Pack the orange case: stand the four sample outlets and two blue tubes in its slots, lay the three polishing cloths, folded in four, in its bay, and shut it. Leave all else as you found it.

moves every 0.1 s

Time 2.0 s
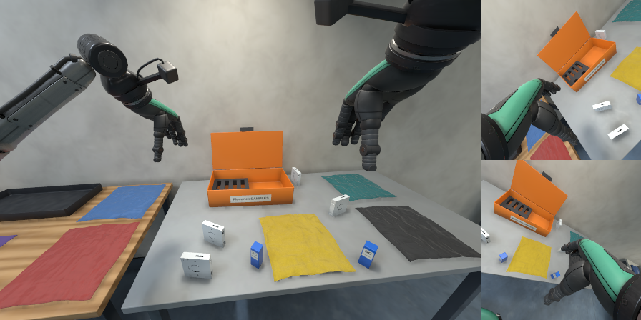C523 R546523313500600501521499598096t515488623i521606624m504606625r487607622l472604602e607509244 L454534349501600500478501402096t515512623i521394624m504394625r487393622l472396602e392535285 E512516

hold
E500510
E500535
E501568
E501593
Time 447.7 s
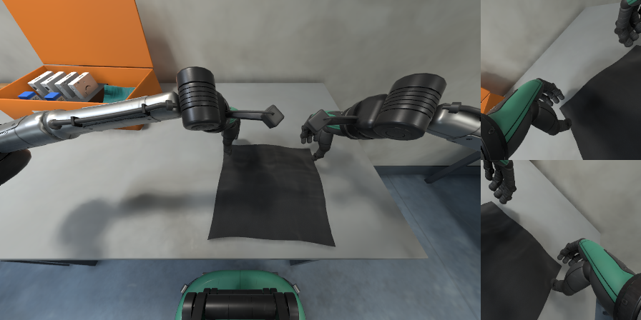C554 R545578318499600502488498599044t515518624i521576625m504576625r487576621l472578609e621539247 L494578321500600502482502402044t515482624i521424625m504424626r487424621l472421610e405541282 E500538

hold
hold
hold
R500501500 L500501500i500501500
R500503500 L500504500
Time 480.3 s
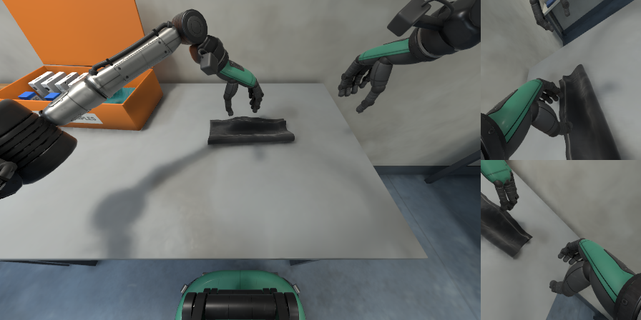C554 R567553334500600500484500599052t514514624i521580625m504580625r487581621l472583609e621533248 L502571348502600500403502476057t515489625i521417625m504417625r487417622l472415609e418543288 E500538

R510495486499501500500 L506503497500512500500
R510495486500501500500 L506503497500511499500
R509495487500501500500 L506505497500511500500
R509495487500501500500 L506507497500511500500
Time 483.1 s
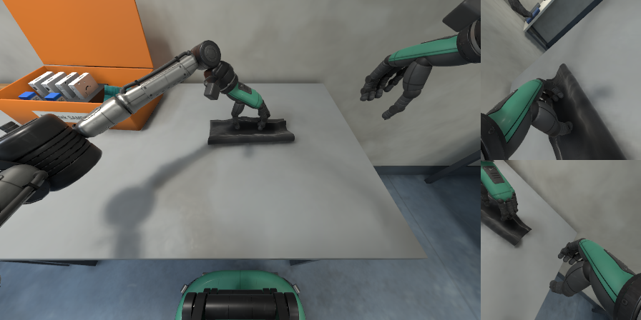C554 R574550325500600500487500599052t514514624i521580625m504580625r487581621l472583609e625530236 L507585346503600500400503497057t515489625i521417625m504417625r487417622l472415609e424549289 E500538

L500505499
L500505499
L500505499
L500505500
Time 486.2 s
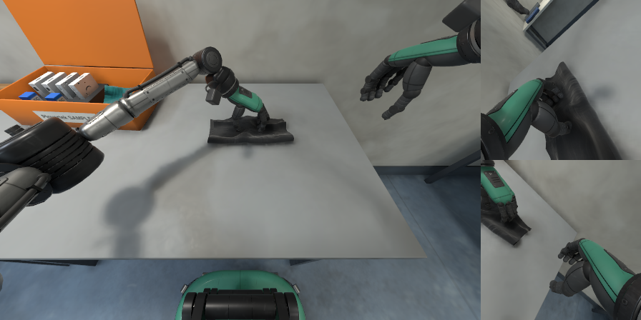C554 R574550325500600500487500599052t514514624i521580625m504580625r487581621l472583609e625530236 L507587346503600501400503497054t514488624i521418625m504419625r487421622l473419609e424550289 E500538

Lt502474496i499512499m500506499
Lt504463491i499518497m500509498
Lt503473492i499516497m500510498r500505500l500505500
Lt501489496i500510498r500506500l500506500
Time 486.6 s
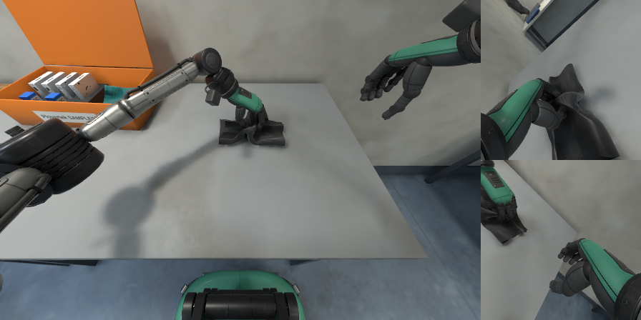C554 R573550325500600500487500599052t514514624i521580625m504580625r487581621l472583609e625530236 L507588346504600500400504497005t518453617i520436623m504430623r487426622l473424609e424551288 E500538

Lt499505503i500501501m500501501r500504500l500503500
Lt498520507i501493502m500495502r500498500l500498500
Lt498527507i501488503m500493502r500495500l500495500
Lt499523504i501487502m500493502
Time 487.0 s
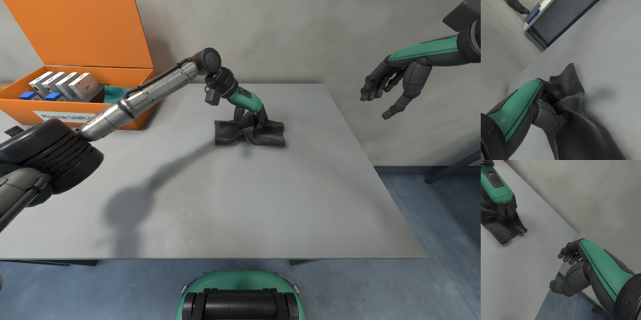C554 R574550325500600500487500599052t514514624i521580625m504580625r487581621l472583609e625530236 L507587346504600501400504497028t516471623i521430625m504427625r487425622l473423609e424551289 E500538

Lt499517502i500488502m500494502
Lt500513501i500492501m500496501r500499500
Lt500511501
Lt500507501i500498500m500499500r500501500l500501500
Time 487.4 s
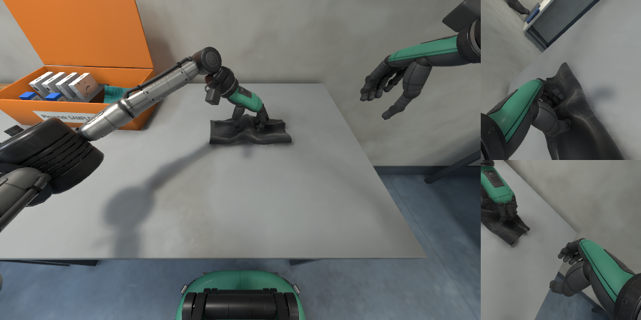C554 R574550325500600500487500599052t514514624i521580625m504580625r487581621l472583609e625530236 L507587346503600501400503497047t515484624i521422626m504423626r487424622l473422609e424550289 E500538

Lt500501501r500503500l500502500
Lt501488499i500506499m500503499r500505500l500505500
Lt502477495i500512498m500506498
Lt503467491i500517497m500509498
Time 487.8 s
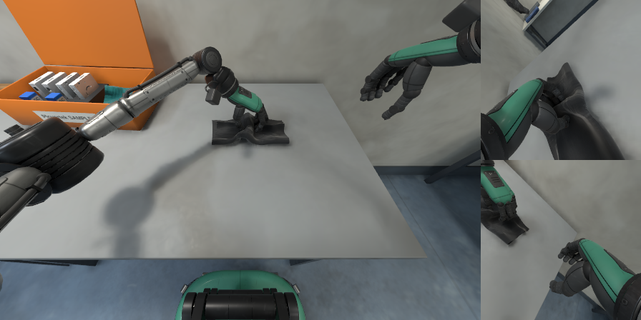C554 R574550325500600500487500599052t514514624i521580625m504580625r487581621l472583609e625530236 L507587346503600501400503497026t515469622i521429624m504427624r487428622l473426609e424550289 E500538

Lt502478494m500507499r500503500l500503500
Lt501494499i500505500r500503500l500503500
Lt499507503i500498501m500500501r500501500l500501500
Lt499517505i500492502m500496502r500497500l500497500
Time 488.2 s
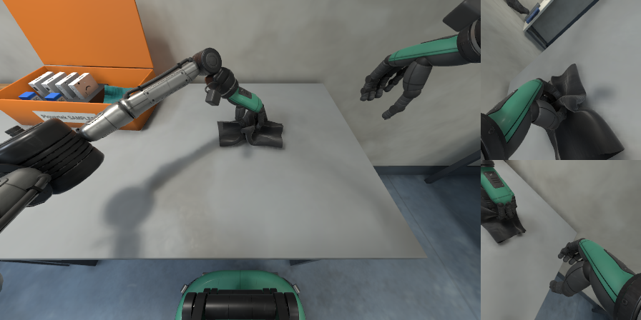C554 R574550325500600500487500599052t514514624i521580625m504580625r487581621l472583609e625530236 L507588346503600501400503497010t516459620i521437623m504432624r487431622l473429609e424551289 E500538

Lt498522505i500489502m500494502r500495500l500495500
Lt499518503i500489502
Lt499513502i500490502m500494501
Lt500511502i500493501m500496501
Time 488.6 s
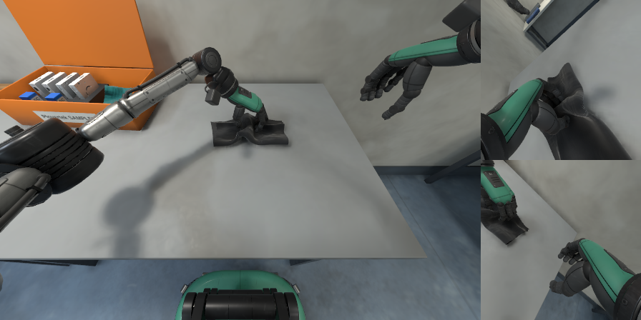C554 R574550325500600500487500599052t514514624i521580625m504580625r487581621l472583609e625530236 L507587346503600501400503497035t515477624i521427625m504426625r487426622l473424609e424550289 E500538

Li500494501m500497501
Li500497501m500500501r500501500l500501500
Lt501502500i500499500r500503500l500502500
Lt501492499i500505499m500502499r500504500l500504500
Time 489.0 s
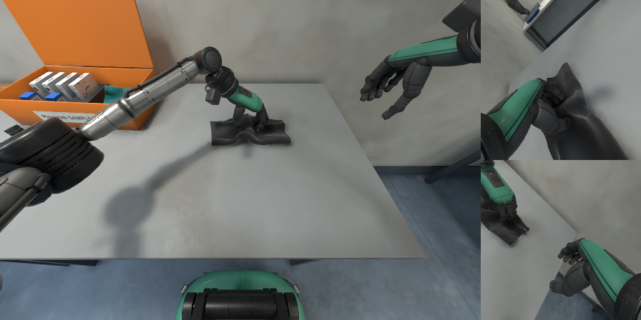C554 R574550325500600500487500599052t514514624i521580625m504580625r487581621l472583609e625530236 L507587346503600501400503497040t514480624i521424626m504425626r487428622l472425609e424550289 E500538

Lt502485497i500508498m500504498r500504500l500504500
Lt502478495i500512498m500506498
Lt503473491i500514497m500508498
Lt502482494i500512498r500502500l500503500
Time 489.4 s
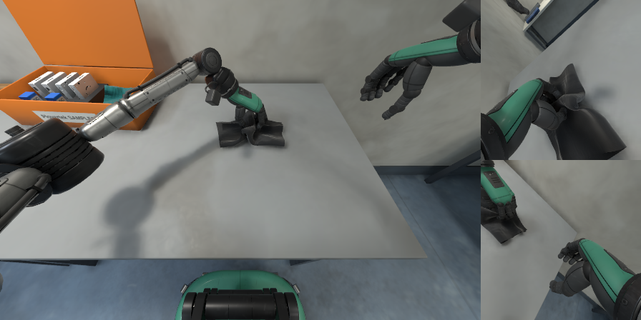C554 R574550325500600500487500599052t514514624i521580625m504580625r487581621l472583609e625530236 L507587346503600501400503497010t517458619i521436623m504432623r487431622l472429609e424550288 E500538

Lt500495499i500506499m500504500r500504500l500504500
L499504500t499505503i500501501m500501501r500505500l500505500
L499505500t499507504i500500501r500505500l500505500
Lt499508503i500498501m500500501
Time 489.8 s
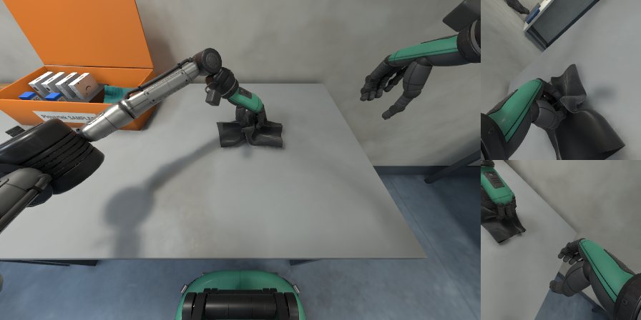C554 R574550325500600500487500599052t514514624i521580625m504580625r487581621l472583609e625530236 L508588346504600501400504497005t516457620i521439623m504435623r487436622l472434609e424551289 E500538

Lt499507502r500503500l500503500
L498506500t500505502i500497501m500500501
Lt500506502i500496502m500499501r500499500l500499500
Lt500510502i500494502m500497501r500495500l500495500
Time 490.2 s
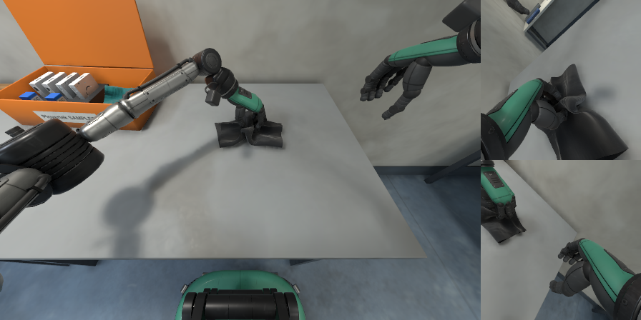C554 R574550325500600500487500599052t514514624i521580625m504580625r487581621l472583609e625530236 L507587346504600501400504497011t516463622i521439624m504435624r487438622l472436609e424551289 E500538

Lt500513502i500493502m500496501r500493500l500492500
L499506500t499512502i500492501m500496501r500494500
Lt499512502i500492501m500496501
L499506501i500494501m500498501r500500499l500501500
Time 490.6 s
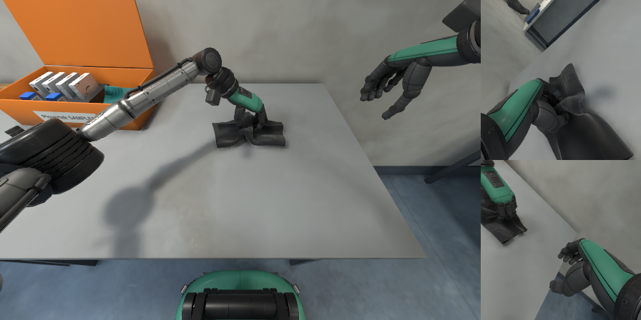C554 R574550325500600500487500599052t514514624i521580625m504580625r487581621l472583609e625530236 L508587346504600501400504497023t515470623i521433624m504431625r487431622l472429609e424550289 E500538

Lt500510502i501495502m500499501r500501500l500501500
Lt500505502i500498501m500501501r500502500l500502500
L498506500t501496500i500501500m500501500r500504500l500504500
Lt502482495i500509498m500505498r500504500
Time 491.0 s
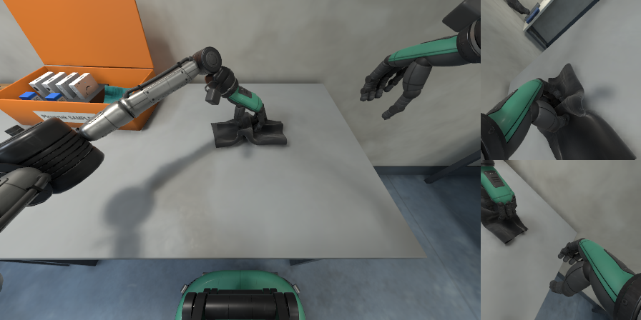C554 R574550325500600500487500599052t514514624i521580625m504580625r487581621l472583609e625530236 L507587346503600501400503497024t515471624i521432625m504432625r487434621l472432609e424550289 E500538

L499506500t503471489i500515495m500508497r500504500l500504500
Lt503475490i499514496m500508498
Lt501488495i499507498r500502500l500503500
Lt501493498i500506499r500502500
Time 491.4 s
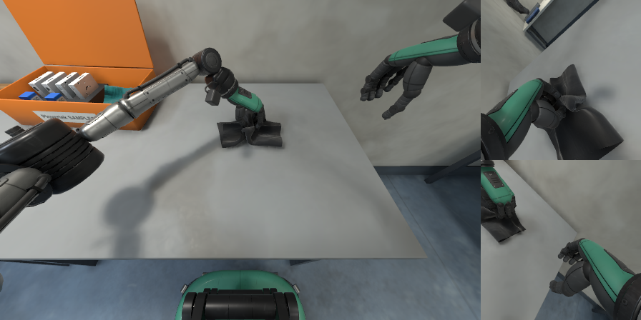C554 R574550325500600500487500599052t514514624i521580625m504580625r487581621l472583609e625530236 L507588346503600500400503497000t516455619i520440623m504439623r487438621l472436609e424551289 E500538

Lt501494498i500506499r500503500l500503500
L499505500t501496499i500505499m500502500r500503500
Lt500498500i500504499l500502500
Lt500496499i500504499r500502500
Lt501495499i500505499m500502500l500501500
L499506500t501491496i500507498m500503499l500501500
Lt502485494i499511497m500505499r500501500
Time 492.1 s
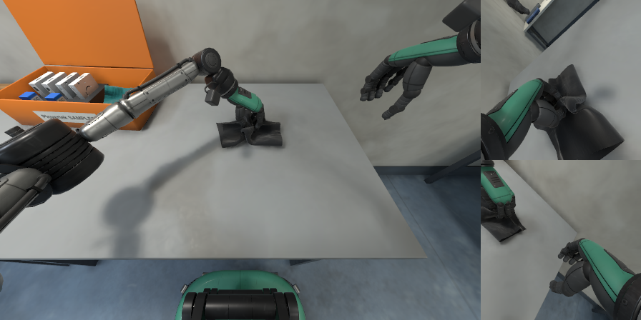C554 R574550325500600500487500599052t514514624i521580625m504580625r487581621l472583609e625530236 L507587346504600501400504497000t516455620i521441624m504440624r487442622l472440609e424551289 E500538

Lt502482492i499513496m500506498l500501500
Lt503480490i499514495m501507498r500501500
L500506500t503479489i500515494m501507497r500502500l500502500
Li500516494m501507497r500502500
L500505500t503479489m500507497r500502500l500502500
Lt503478488
Lm500507497
Li498517494r500501500
Lm500507497
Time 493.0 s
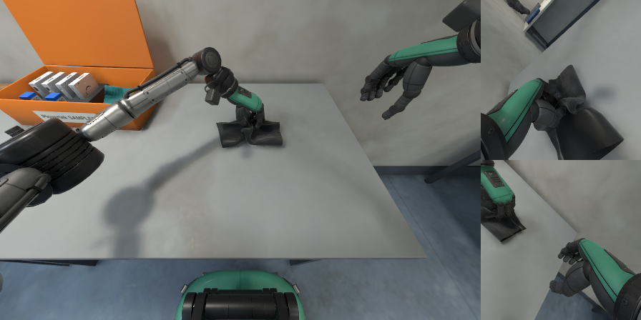C554 R574550325500600500487500599052t514514624i521580625m504580625r487581621l472583609e625530236 L507587346504600500400504497000t516455621i521441625m504442624r487444622l472443609e424551289 E500538

hold
L499506500t503477488m500507497r500501500l500501500
Li500517493
Lm501508497
Li499518493
Lt503476488l500501500
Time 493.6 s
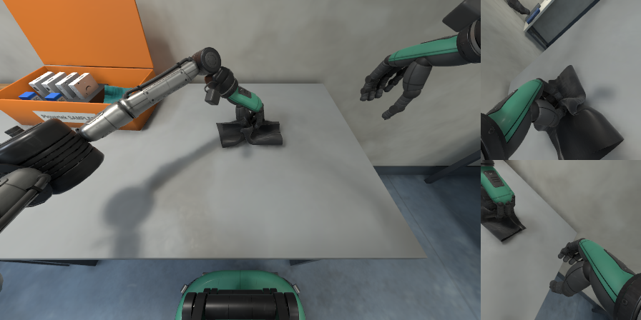C554 R574550325500600500487500599052t514514624i521580625m504580625r487581621l472583609e625530236 L507587346504600501400504497000t517455621i522441625m504443624r487445622l472444609e424551288 E500538

Lr500501500
Lt503476487
L500506501
hold
Li500519493
hold
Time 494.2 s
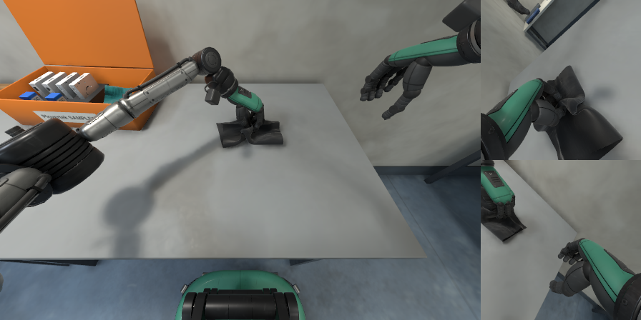C554 R574550325500600500487500599052t514514624i521580625m504580625r487581621l472583609e625530236 L507587346504600501400504497000t516454621i521440625m504443625r487446622l472444609e424551289 E500538

L500501500500500500500t503476487
L500502500m500509496r500501500
L500501500500500501500l500501500
L499497499t502475486
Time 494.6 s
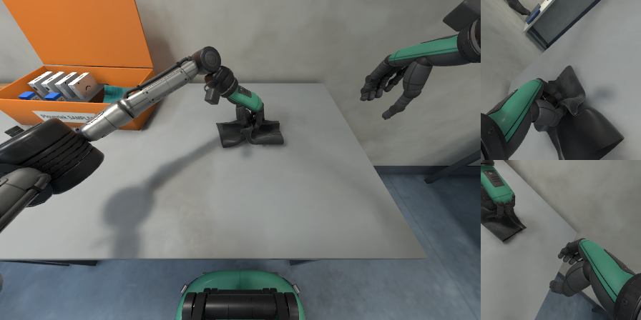C554 R574550325500600500487500599052t514514624i521580625m504580625r487581621l472583609e625530236 L507587346504600500400504497000t517455621i522441625m504443624r487447622l472445609e424550288 E500538

L500492499
L500488500i498519492
L500486500
L500486500
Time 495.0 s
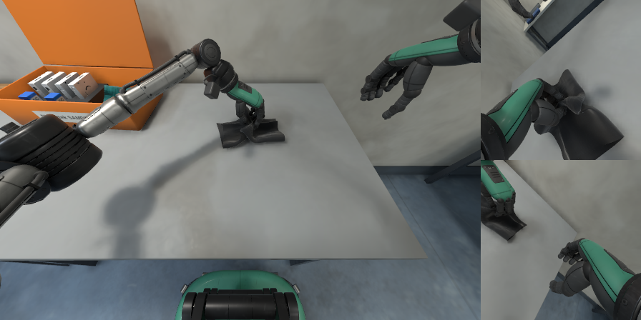C554 R574550325500600500487500599052t514514624i521580625m504580625r487581621l472583609e625530236 L507584345503600501400503497000t517455621i523441626m504444624r487447622l472445609e424549289 E500538

L500485500
L500485500499500501500
L500485500
L501486500
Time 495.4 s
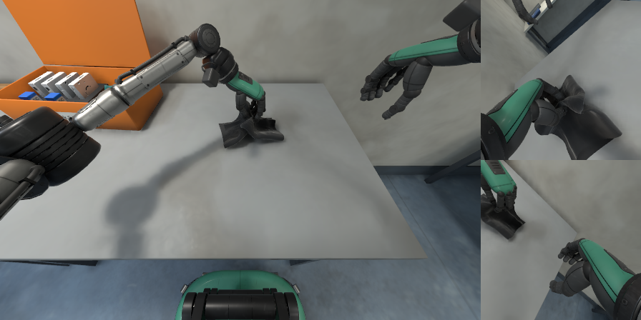C554 R574550325500600500487500599052t514514624i521580625m504580625r487581621l472583609e625530236 L507577346502600500400502497000t518454621i523441626m504444624r487447622l472445609e425546290 E500538

L501486500
L500486499
L500486500
L500485500
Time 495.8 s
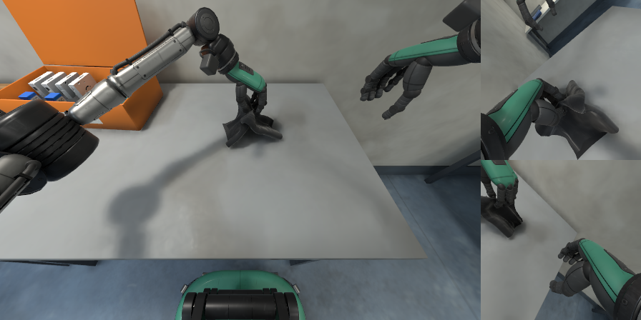C554 R574550325500600500487500599052t514514624i521580625m504580625r487581621l472583609e625530236 L507572346502600500400502497000t518454621i523441626m504444624r487447622l472445609e426544290 E500538

L500485500
L500486500
L500486500
L500486500500500501500
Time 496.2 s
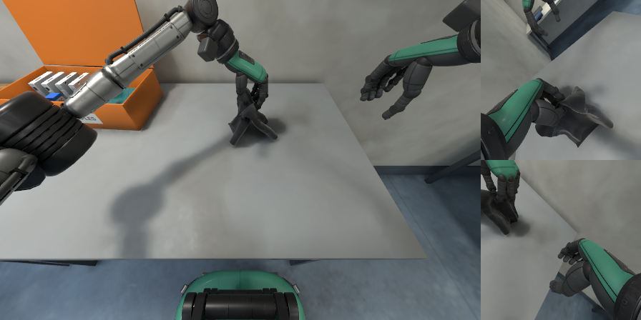C554 R574550325500600500487500599052t514514624i521580625m504580625r487581621l472583609e625530236 L507566346502600500400502497000t518454621i523441626m504444624r487447622l472445609e426541291 E500538

L500486500e500488501
L500486500e500489501
L500485500
L500485499
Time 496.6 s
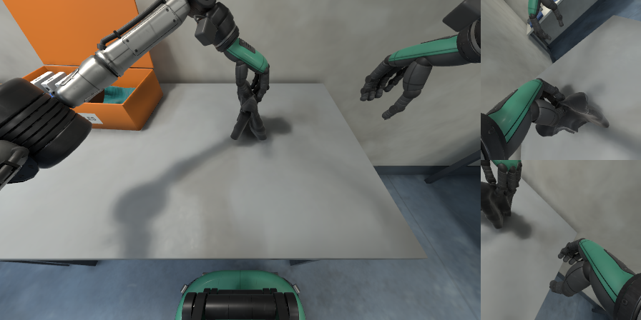C554 R574550325500600500487500599052t514514624i521580625m504580625r487581621l472583609e625530236 L507560346501600500400501497000t518454621i523441626m504444624r487447622l472445609e427537292 E500538

L500485499
L500486499
L500486500
L500485500500500501500
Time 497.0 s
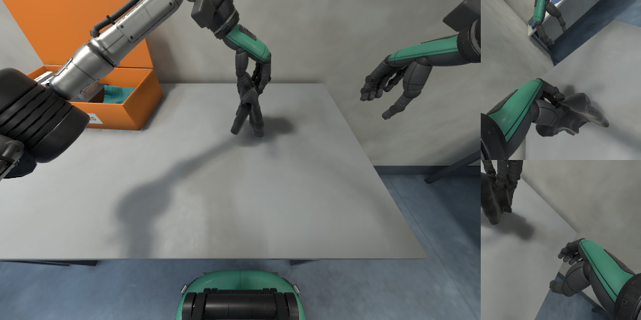C554 R574550325500600500487500599052t514514624i521580625m504580625r487581621l472583609e625530236 L507554345501600500400501497000t518454621i523441626m504444624r487447622l472445609e428534292 E500538

L500486500
L500488500
L500491500
L500493500
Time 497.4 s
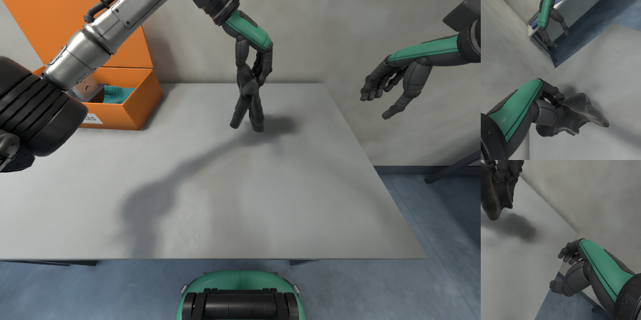C554 R574550325500600500487500599052t514514624i521580625m504580625r487581621l472583609e625530236 L507550346500600500400500497000t518454621i523441626m504444624r487447622l472445609e429532292 E500538

L500496500
hold
hold
hold
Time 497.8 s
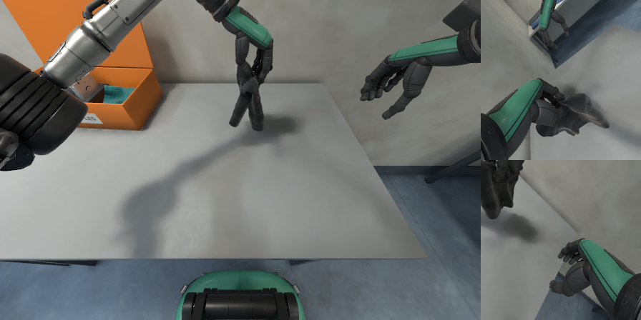C554 R574550325500600500487500599052t514514624i521580625m504580625r487581621l472583609e625530236 L507549346500600500400500497000t518454621i523441626m504444624r487447622l472445609e430531292 E500538

hold
hold
hold
hold
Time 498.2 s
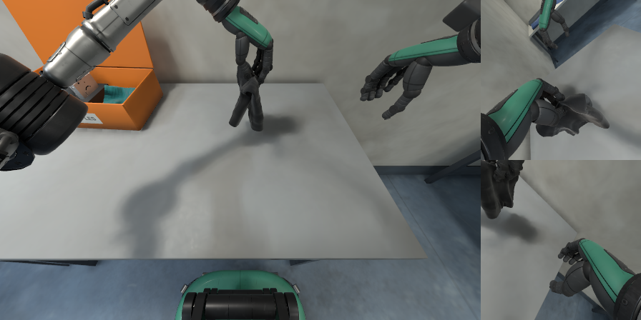C554 R574550325500600500487500599052t514514624i521580625m504580625r487581621l472583609e625530236 L507549346500600500400500498000t518454621i523441626m504444624r487447622l472445609e430531292 E500538

hold
hold
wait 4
L499498500500498500500
L498497500500496500500
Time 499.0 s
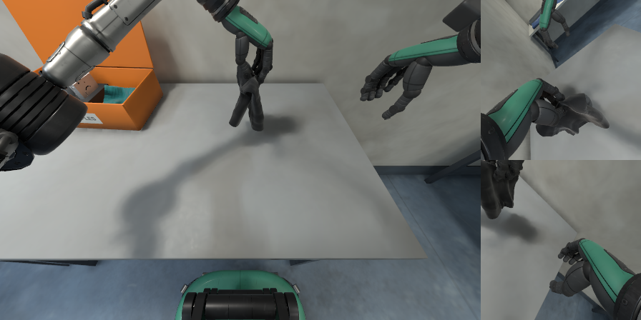C554 R574550325500600500487500599052t514514624i521580625m504580625r487581621l472583609e625530236 L507548346500600500400500496000t518454621i523441626m504444624r487447622l472445609e429531292 E500538

L495496501500494500500
L493496502500492500500
L492494502500489500500
L491493503500488500500
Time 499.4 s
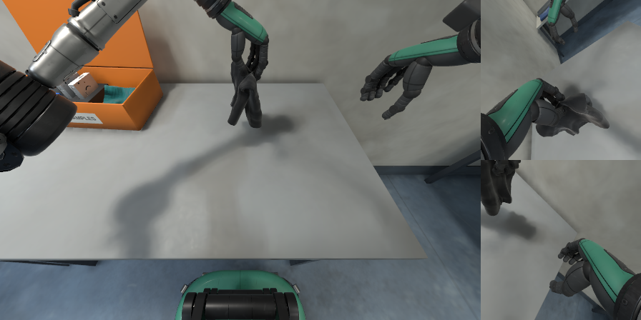C554 R574550325500600500487500599052t514514624i521580625m504580625r487581621l472583609e625530236 L505547346500600499401500486000t518454621i523441626m504444624r487447622l472445609e426531292 E500538

L491493503501487500500
L490493503501487500500
L490493503500487500500
L491493503500487500500e489493496
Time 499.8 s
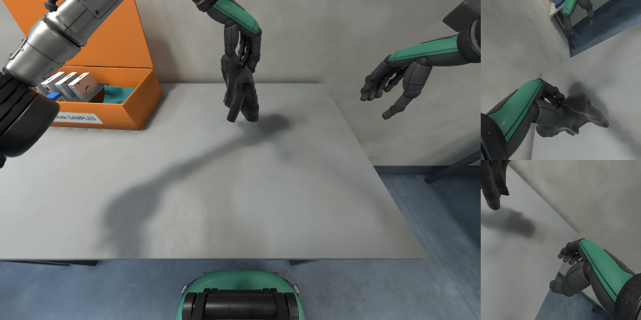C554 R574550325500600500487500599052t514514624i521580625m504580625r487581621l472583609e625530236 L500544348500600500406500466000t518454621i524441626m504444624r487447622l472445609e422530291 E500538

L491493503500487500500
L490493502500487500500
L490493503500487500500
L491493503500488500500
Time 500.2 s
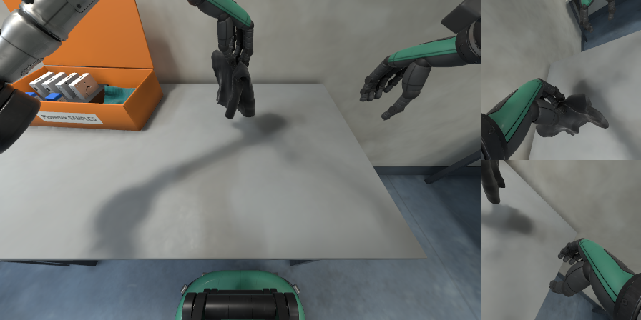C554 R574550325500600500487500599052t514514624i521580625m504580625r487581621l472583609e625530236 L497542349500600500413500451000t518454621i524441626m504444624r487447622l472445609e418528289 E500538

L491492503500488500500
L490493503500487500500
L490493503501487500500
L490493503501487500500
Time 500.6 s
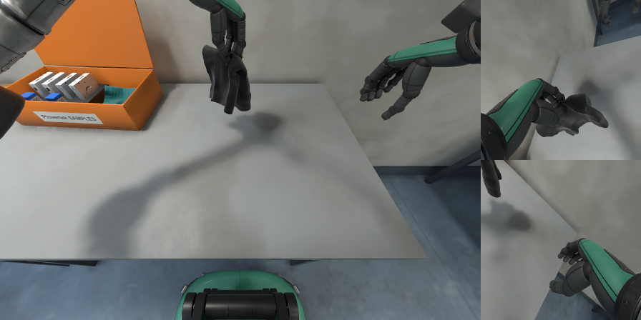C554 R574550325500600500487500599052t514514624i521580625m504580625r487581621l472583609e625530236 L493539351500600500424500435000t518454621i524441626m504444624r487447622l472445609e415526288 E500538

L490492503500487500500
L491493502500487501500
L491493503500487501500
L491493503500487500500
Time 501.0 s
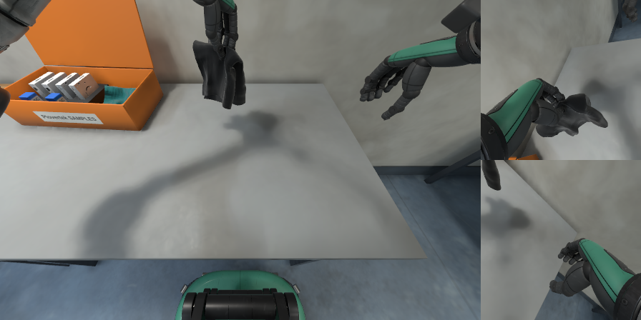C554 R574550325500600500487500599052t514514624i521580625m504580625r487581621l472583609e625530236 L489536352500600500438500422000t517454621i524441626m504444624r487447622l472445609e413524287 E500538

L490492503500487500500
L490493502500487500500
L490493502500487500500
L491493503501487500500e496491497
